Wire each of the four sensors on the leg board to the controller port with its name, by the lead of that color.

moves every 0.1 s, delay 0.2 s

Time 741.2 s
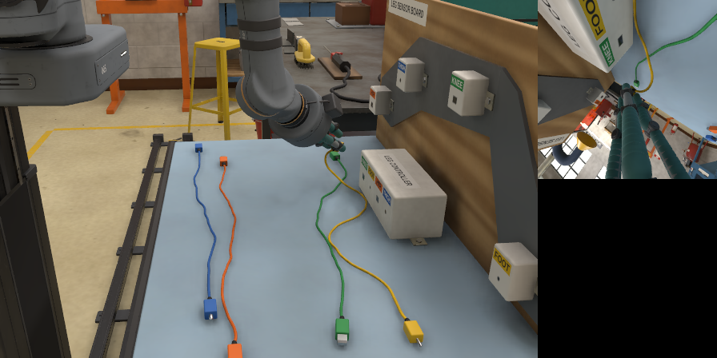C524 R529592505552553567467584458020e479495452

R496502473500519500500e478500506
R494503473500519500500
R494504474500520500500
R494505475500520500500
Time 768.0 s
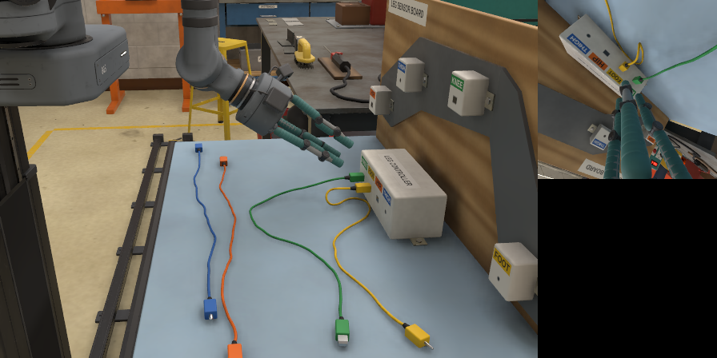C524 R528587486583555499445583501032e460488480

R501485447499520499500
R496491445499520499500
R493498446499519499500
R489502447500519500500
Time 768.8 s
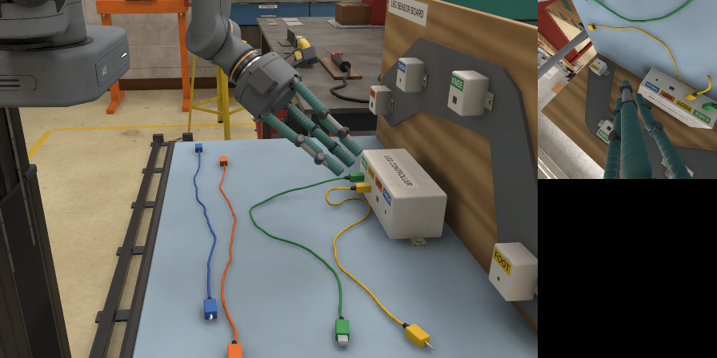C524 R523577440568556452455583532032e466478470

R471511455499519499500
R470512457500519499500
R468513459500519500500
R467514460500519501500
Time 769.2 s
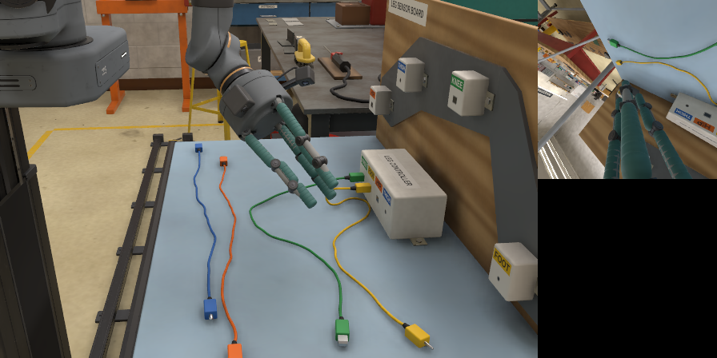C524 R513581422554555436464584542032e469482466

R465516462499519501500
R464518463499519500500
R465521465500519500500
R467525467500518500500
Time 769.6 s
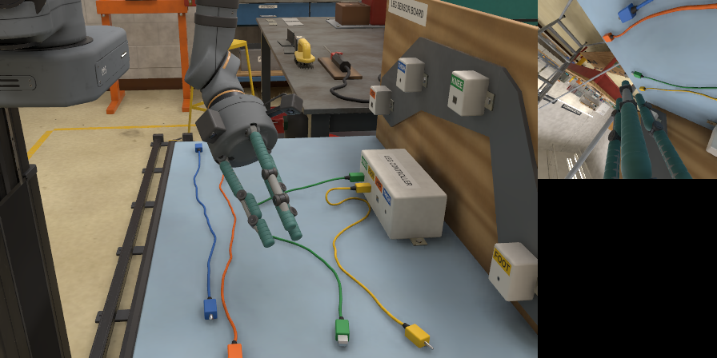C524 R496588402530554422479584550032e474490459

R476524476500515500500
R487519487500511500500
R496512494500506500500
R500506496
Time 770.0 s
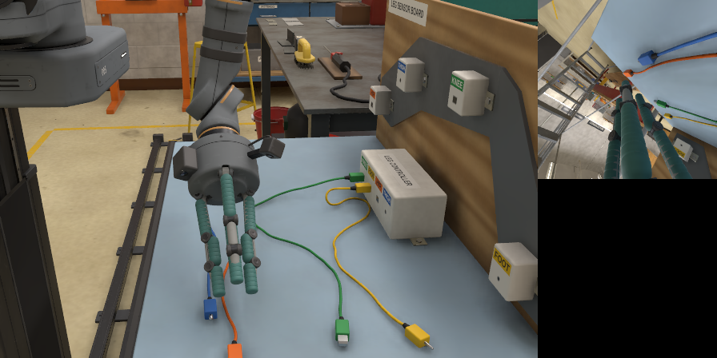C524 R485597391512554417492584554032e478498453

R500502497
Re495498496
hold
hold
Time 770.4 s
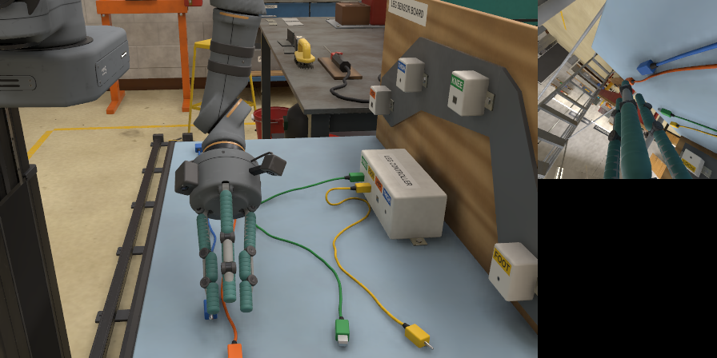C524 R483601388507554416494584554032e479502450

hold
R503508491
R505515481
R504516479501499500500
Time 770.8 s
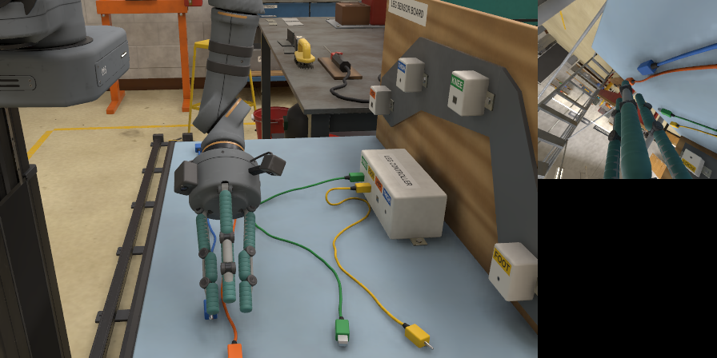C524 R484601388508554416494584554032e479503449

R503512483501499500492
R501508489
R501506493500500499469
R501504497
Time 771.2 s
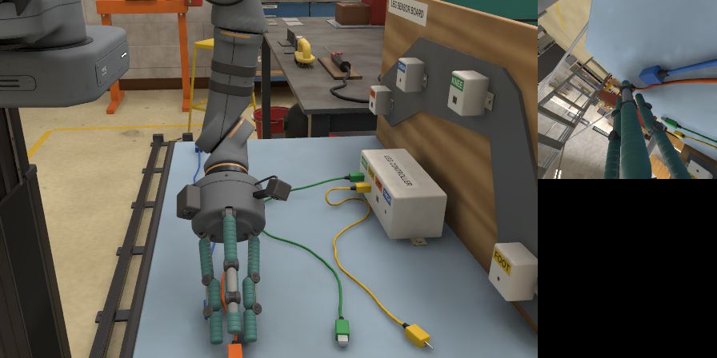C524 R485607380508555417494584554028e480508441

R500504499
hold
hold
hold
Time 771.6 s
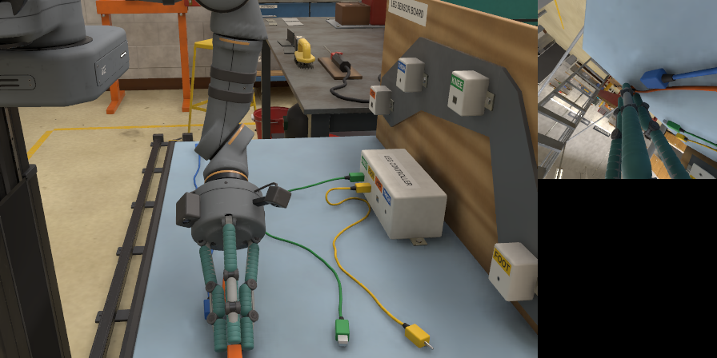C524 R485608379508554416495584554021e480509440

hold
R502499499
R504493501501499500500
R512483508500495500500e494482504
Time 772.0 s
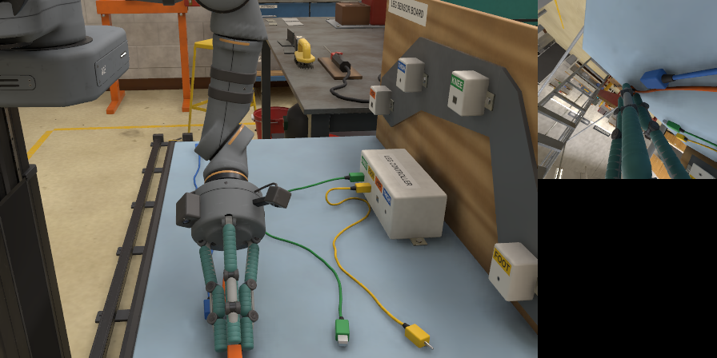C524 R485608379508554416495584554020e480509440

R521477516500491500500
R527479522500487500500
R531484525500483500500
R533488527500482500500
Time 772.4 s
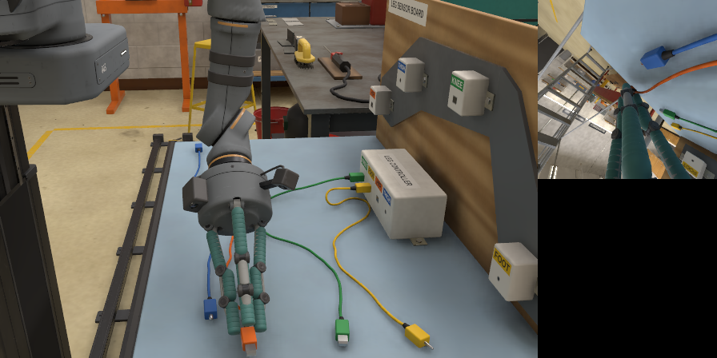C524 R492600383516555418489584554020e477500444

R532490529500482500500
R530492531500481500500
R530493532500481500500
R528494533500482500500
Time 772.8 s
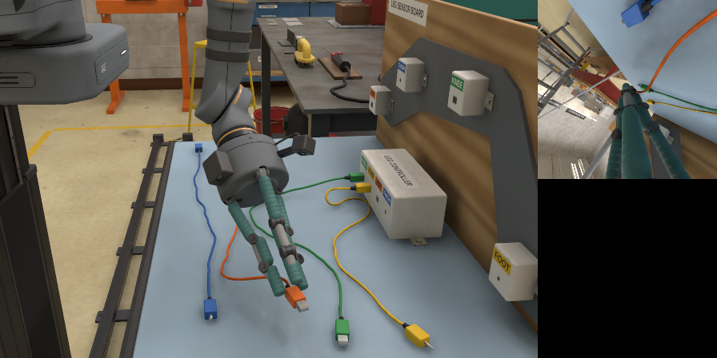C524 R504596394535555424477584550020e476496449

R527496535500482500500
R525497537500481499500
R522497537501481499500
R519498539501481500500
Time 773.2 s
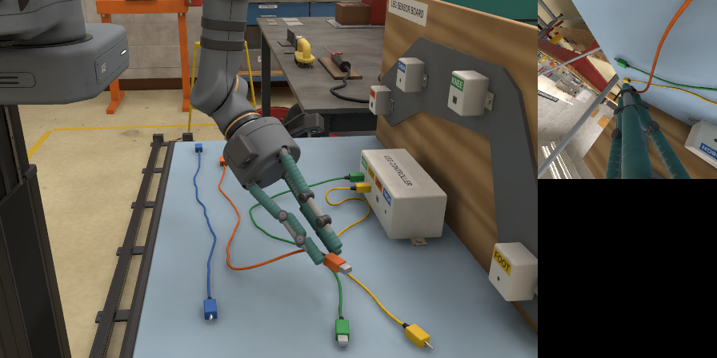C524 R518593410557555438462584540020e474494456

R517499540500481500500
R514501542500481500500
R510502542501482500500
R505503543501481500500
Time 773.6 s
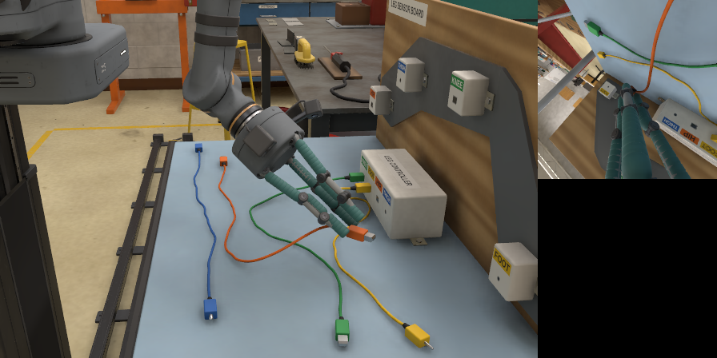C524 R526592428572554457453584528020e472493459

R501504543500481500500
R498505544500481500500
R495507543501482500500
R494511541501482501500
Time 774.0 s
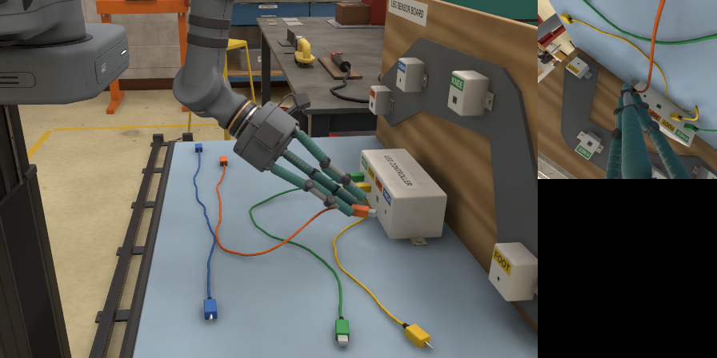C524 R528593444581554476448584515020e470494463

R496514537500482501500
R502513525500485500500
R508511511501490500500
R510506503501495500500
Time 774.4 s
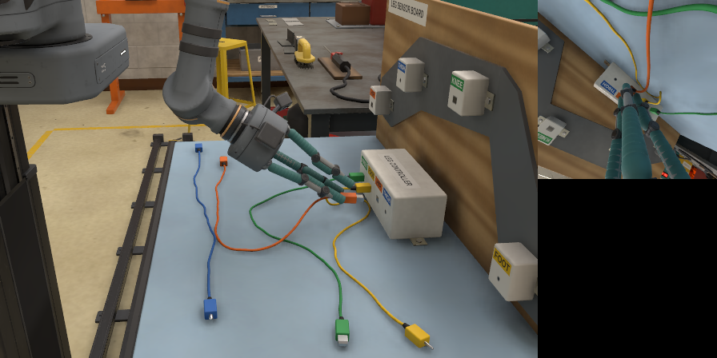C524 R526598464584555501445584499020e470500465

R509501500500498500500
R507500500
R504500501
R502500500
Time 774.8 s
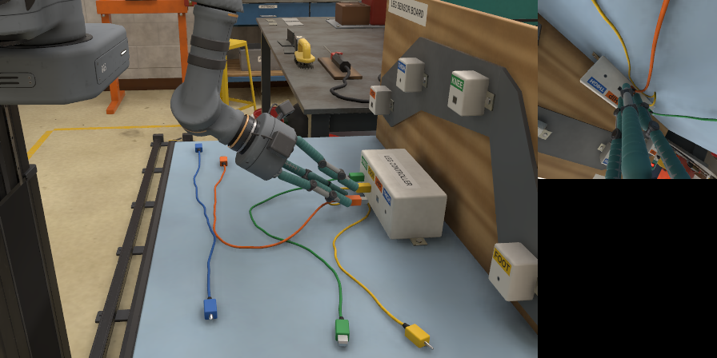C524 R530600465584554507446584496020e473502462

hold
hold
hold
hold
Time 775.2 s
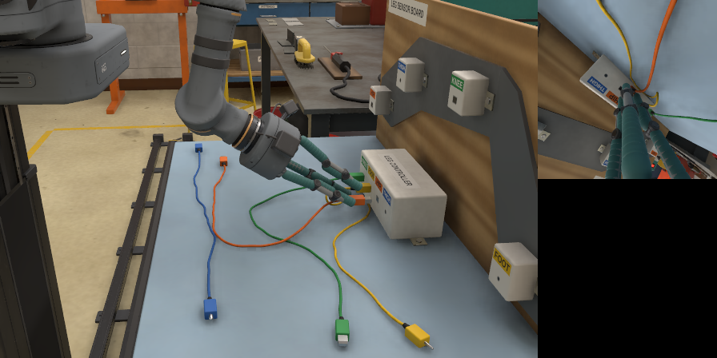C524 R531600466584554507446584496020e473502462

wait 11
R501500499
R503499499
R505499499
R506499500500499500500
R506499501
R506499501
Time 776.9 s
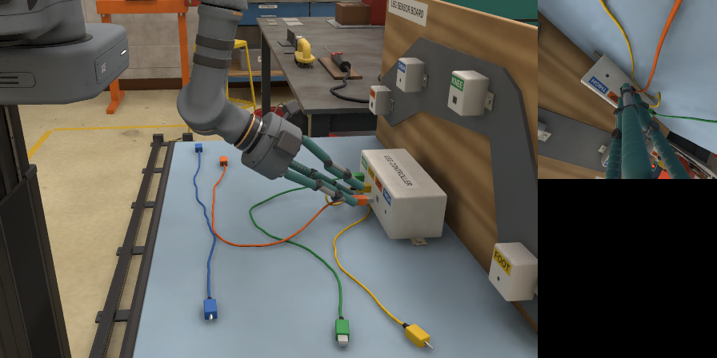C524 R532600465584554507446584496020e474501461

R505500501
R505500501
R506500501
R508499501
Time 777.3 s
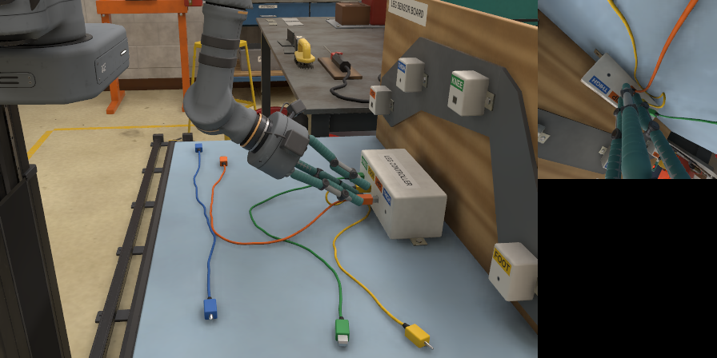C524 R535600466583555508446584495020e475501461

R510499502
R510499502
R511499502
R513498503500500498500
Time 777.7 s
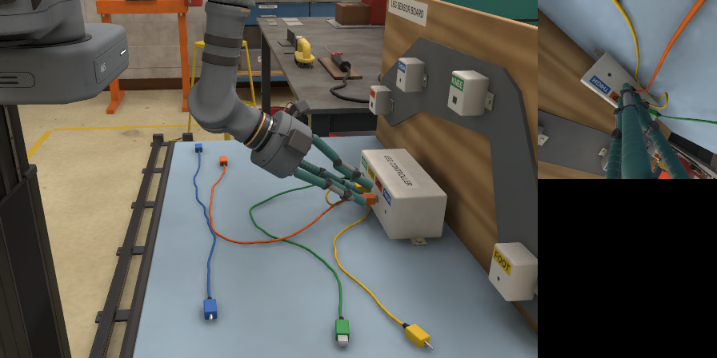C524 R536600466583555508445583495020e476500460

R515498503
R517498504
R518498504
R517497504
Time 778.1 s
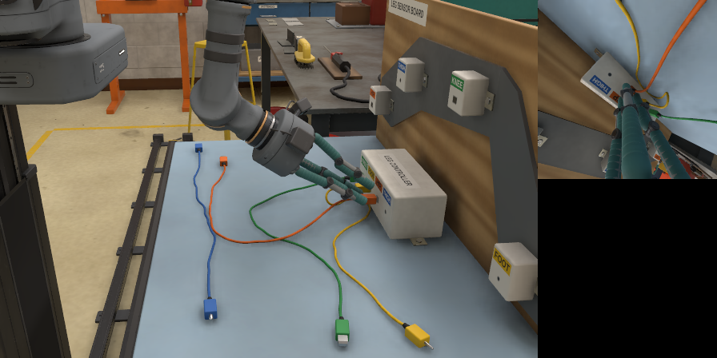C524 R536600466582556507444583495020e477500461

R520496505
R503502500500500500500
hold
hold
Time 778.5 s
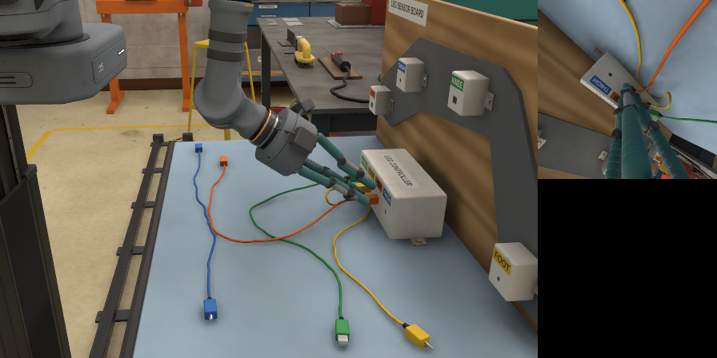C524 R537600466582557507443582495020e478499460

hold
hold
hold
R501501500
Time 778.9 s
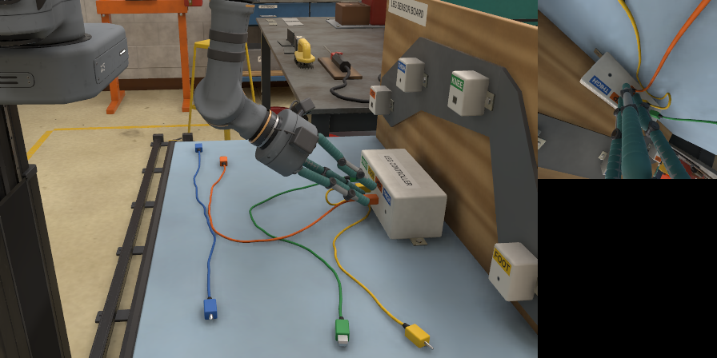C524 R537600466582557507443582495020e477499460

R499501500
R498501500
hold
hold
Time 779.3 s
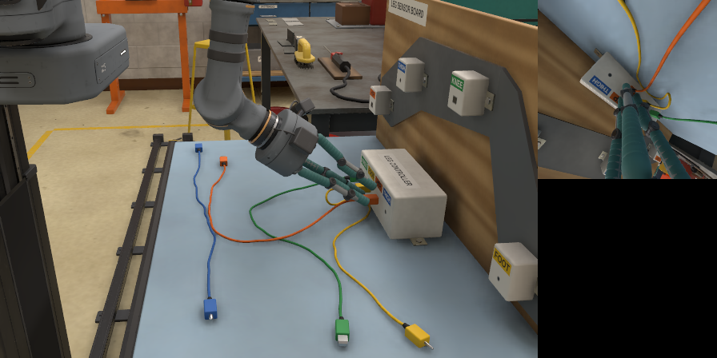C524 R537600466582557507443582495020e477500461

hold
hold
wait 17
R498501500500500501510
R498501500500500501508
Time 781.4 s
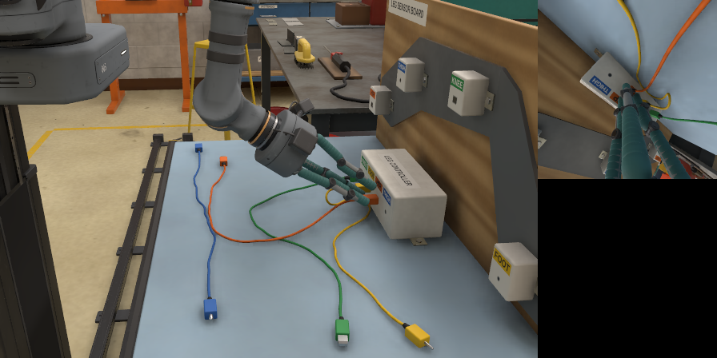C524 R537600466582557507444582495020e477500461

hold
hold
hold
R499497500
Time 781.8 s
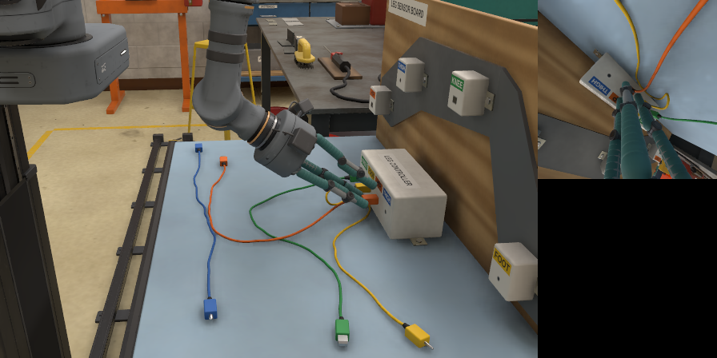C524 R537600466582557507443582495028e477500461

R497491500500500500504
R494481498500503500500
R491471497500507500500
R491464494500511500500
R494461489499516499500
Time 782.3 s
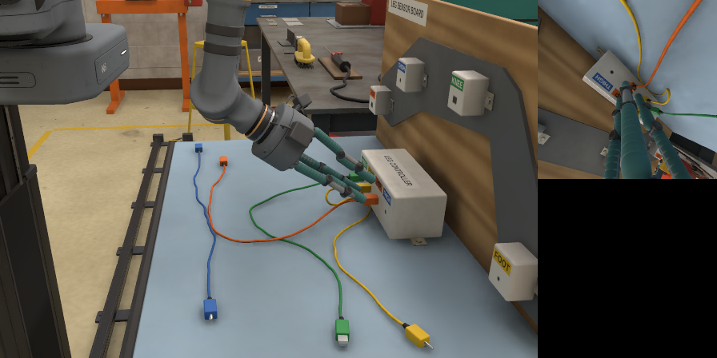C524 R535596466582557506443582496032e475495461

R495463481499518499500
R495469473499519500500
R491479467500519500500
R484490463500519499500
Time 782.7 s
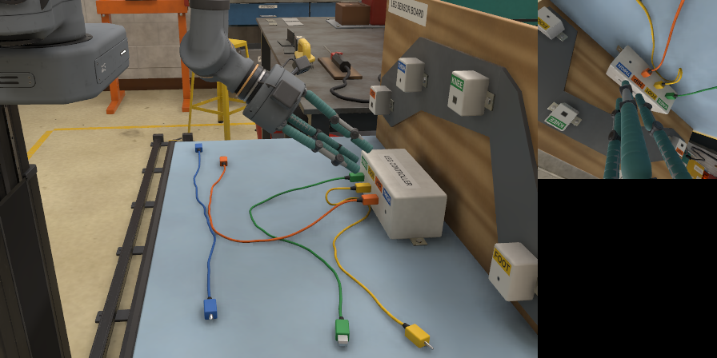C524 R532578459581557486444582509032e466476466

R478499464499519499500
R473505467499519500500
R470509470499518500500
R468510473499518499500
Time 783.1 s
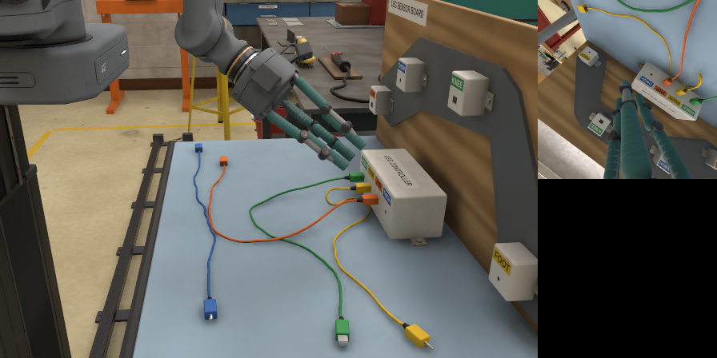C524 R524575444574557464449582525032e464475467

R467511475499519499500
R466512476499519500500
R465513478499519501500
R465513478500519500500e507514517
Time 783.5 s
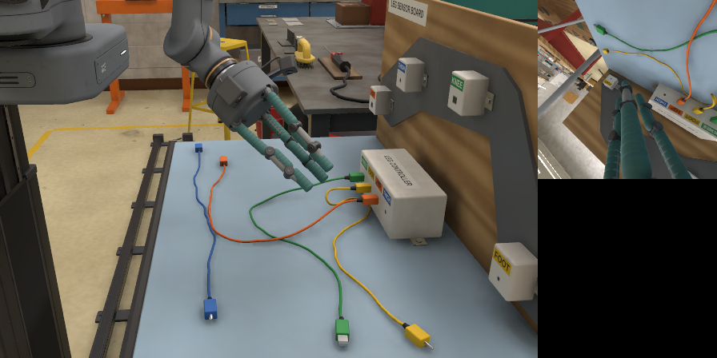C524 R511579434564556447457583536032e462479471

R465514480500518500500
R464515480499518500500
R464516481499519500500
R464517482500519500500
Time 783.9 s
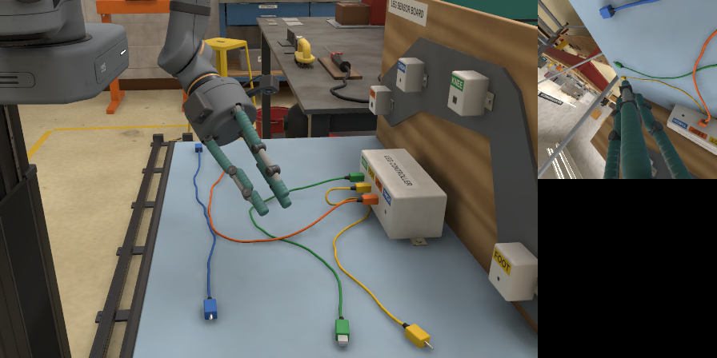C524 R494585423545556430470583547032e464487479

R467520483500518501500
R469524483500518501500
R477523486500516500500
R488518491500512500500
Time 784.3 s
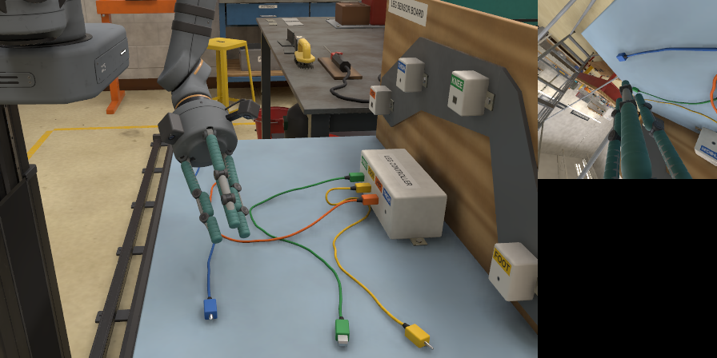C524 R479594415524555420484583553032e468496480

R496511495501507501500
R499506496
R500503496
hold
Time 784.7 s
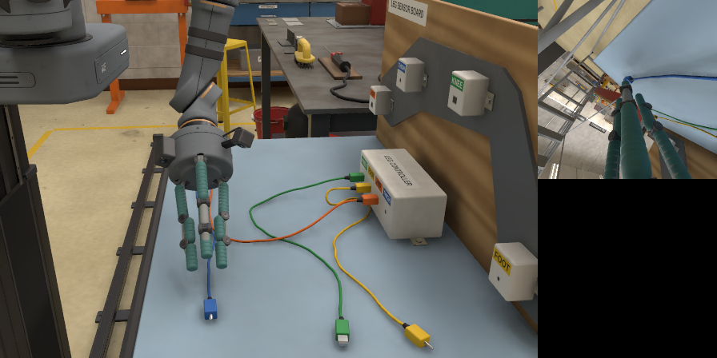C524 R474601412511555417492583555032e472502478

hold
hold
hold
R502507490500499499500
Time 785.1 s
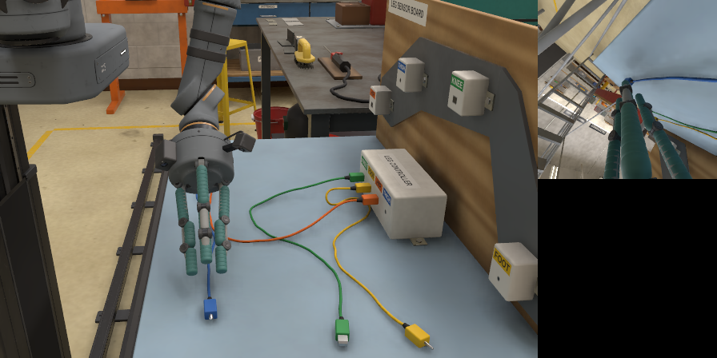C524 R474601411511556418492583555032e472502477

R504513481
R503514480
R503511483500499500492
R502508488
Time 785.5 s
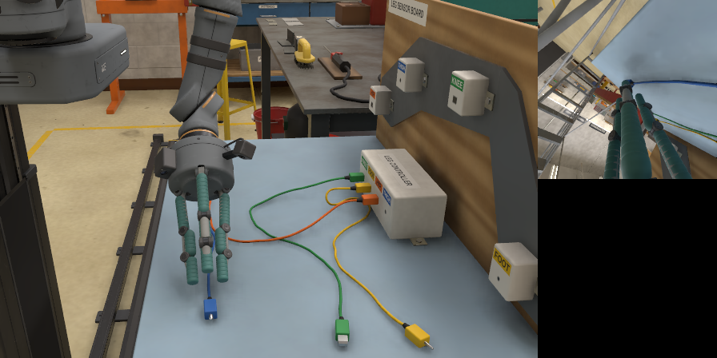C524 R475605406512555417492583555032e474507471

R501507493500500499468
R500505497e496504495
hold
R500503499
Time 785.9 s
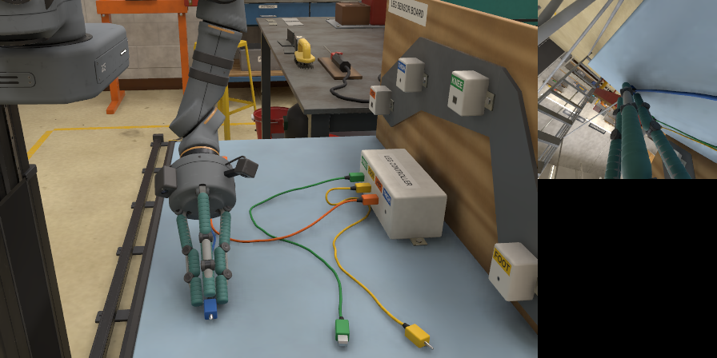C524 R476608401512555417492584554022e475510467

hold
hold
hold
R501499499
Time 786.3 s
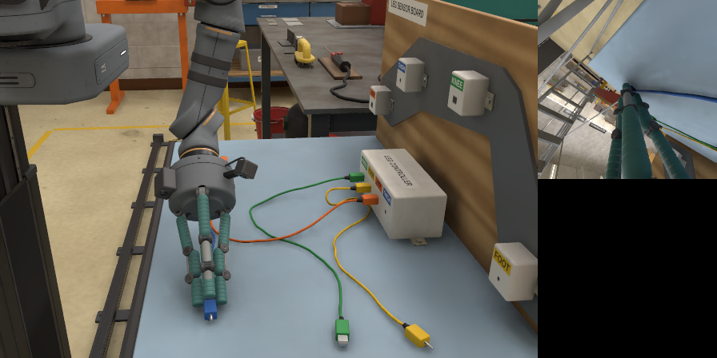C524 R476608401513555417492584554020e474510467

R503494500
R510485504500496500500
R517480508500491500500
R523481511500487500500
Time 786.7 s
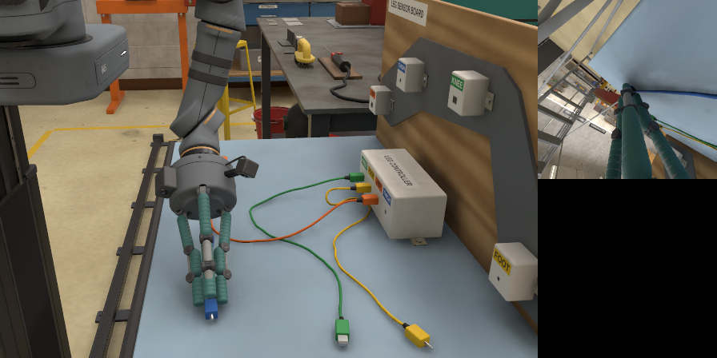C524 R476607401512555418492583555020e474508466

R528484512499483500500
R530487514499482500500
R530490515500482500500
R530491516500482500500
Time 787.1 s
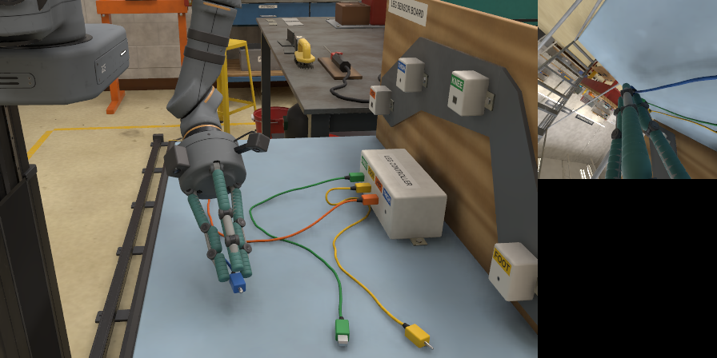C524 R487598406530555422480583551020e472499468

R530493517500482500500
R530494518500482500500
R529495518500482500500
R529495519500482500500
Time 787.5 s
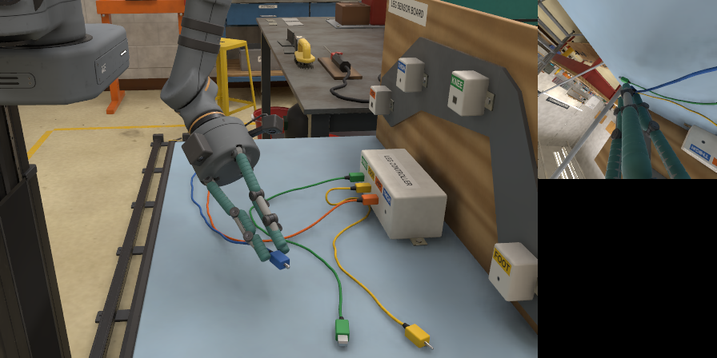C524 R501594413550555433467583544020e470495466

R529496520500482500500
R528497522500481499500
R526498523501481499500
R524499524501482500500
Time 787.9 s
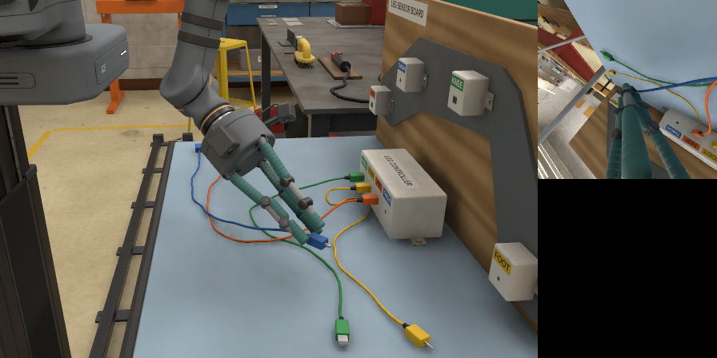C524 R512593420564555446457583535020e471494463

R522500526500482500500
R519501529500482500500
R515503531501482500500
R509505532501482500500
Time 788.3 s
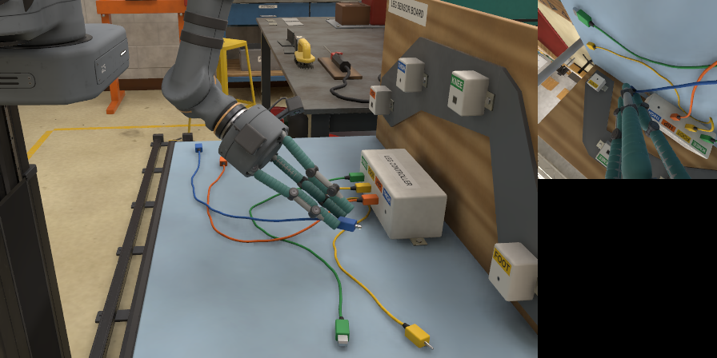C524 R523592431576555466450584522020e472493459

R504508533500482500500
R502513531500482500500
R502517527501482501500
R505515516501485501500
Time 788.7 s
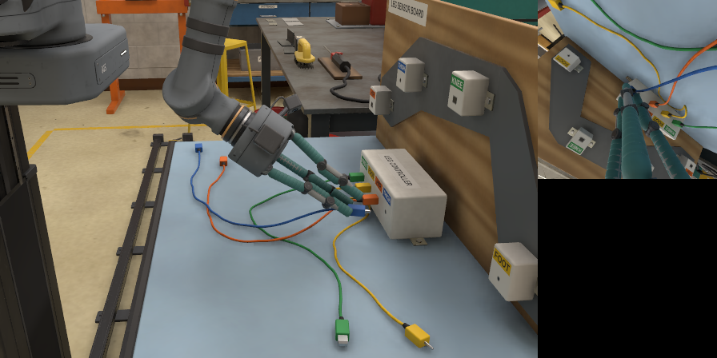C524 R528595447583555491446584505020e474497457

R508510506500490500500
R509504501500495500500
R509501501
R507500500
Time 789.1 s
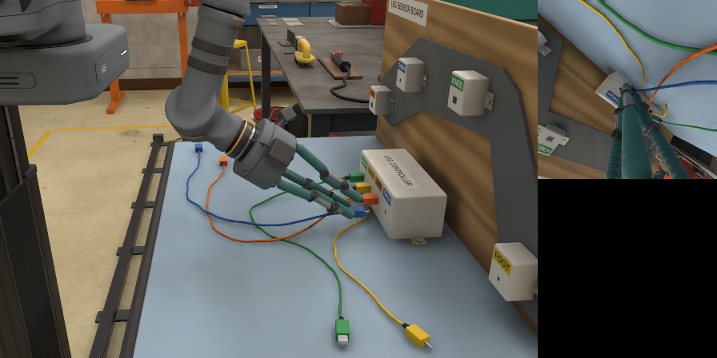C524 R530600453583555506445584495020e478502451

R504500500
hold
hold
R500500500
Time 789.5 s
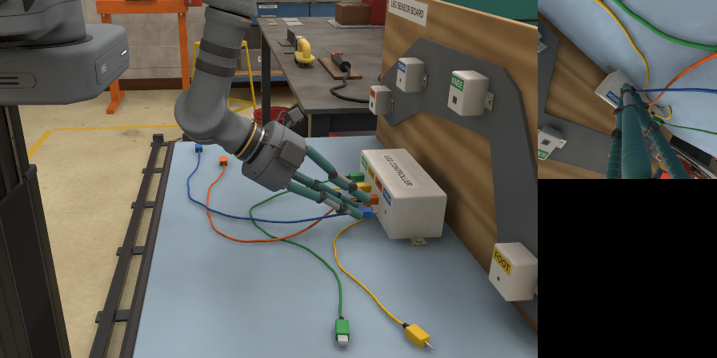C524 R533600453583555507445583495020e479502450

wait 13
R501500500
R503499499
R505499499500499500500
R506499500
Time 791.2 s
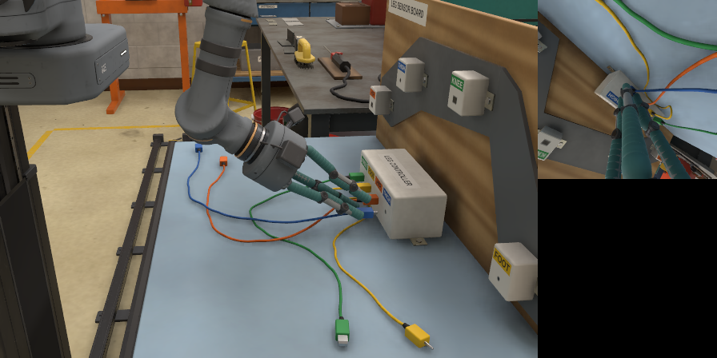C524 R533600453583555507445583495020e479501450

R506499500
R506500501
R506500501
R506500500
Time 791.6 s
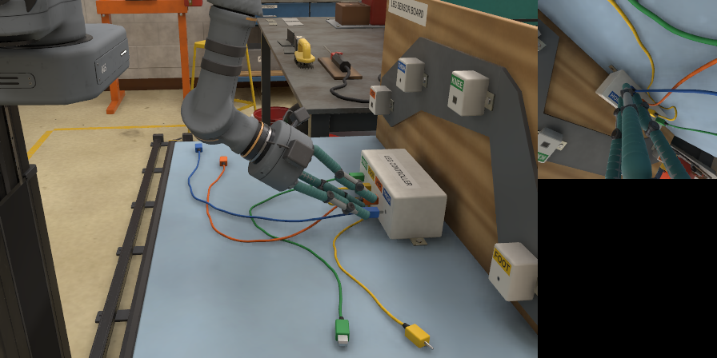C524 R536600453583555508445583494020e480501449

R506499500
R507499501501500499500
R509499502
R510499502
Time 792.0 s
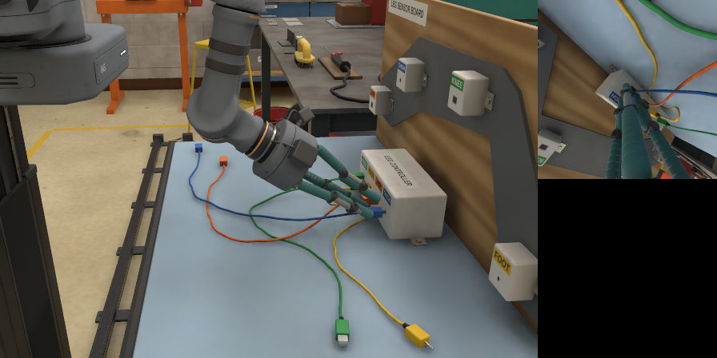C524 R537600453583556508445583495020e481501448

R512498502
R514498503
R515498503
R514497504
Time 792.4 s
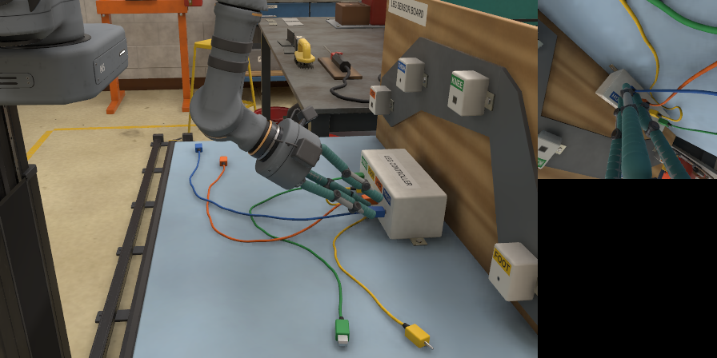C524 R539600453582557508444582495020e482500448

R517497504
R519496505
R503502500500500500500
hold
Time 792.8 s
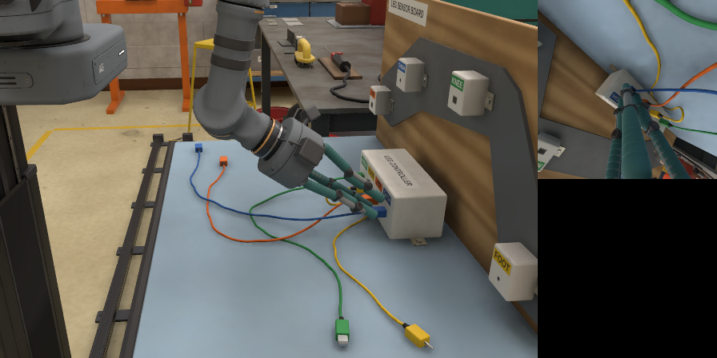C524 R539600453581558507442582495020e483499449

hold
hold
hold
hold
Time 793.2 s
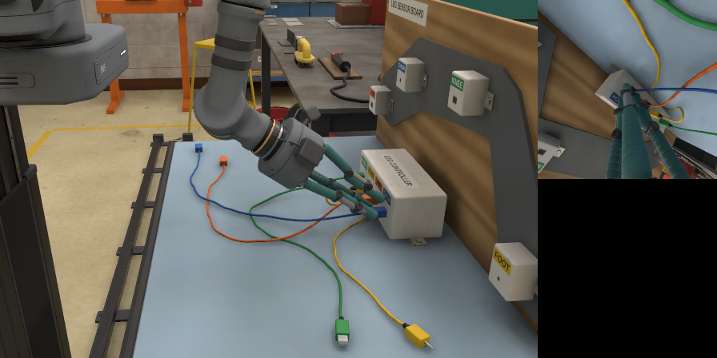C524 R539600453581558508443582495020e482499449

R500501500
R499501500
R498501500
hold
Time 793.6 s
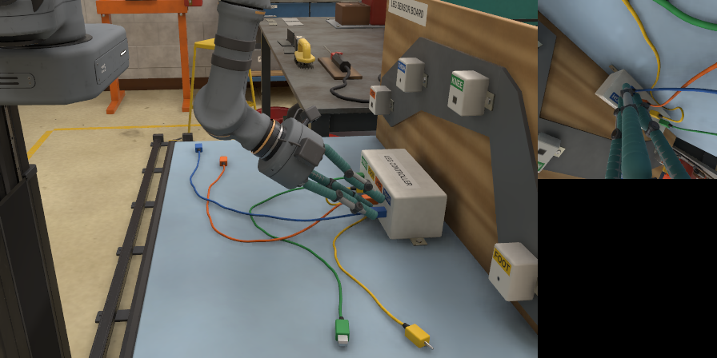C524 R539600453582557507443582495020e482499449

hold
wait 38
R498501500500500501510
R498501500500500501508
hold
